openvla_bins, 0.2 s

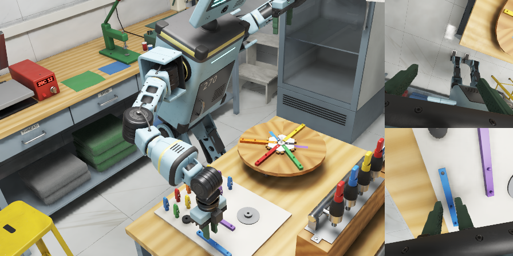R 56 326 1242, 8 82 56, 72 -44 54, 24. L 384 -433 1692, 8 83 56, -61 48 -62, 110. Base. Camera 1023, -8 -82 -56

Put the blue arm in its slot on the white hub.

128 132 130 128 128 128 55 128 128 128 128 128 128 255 128 128 128
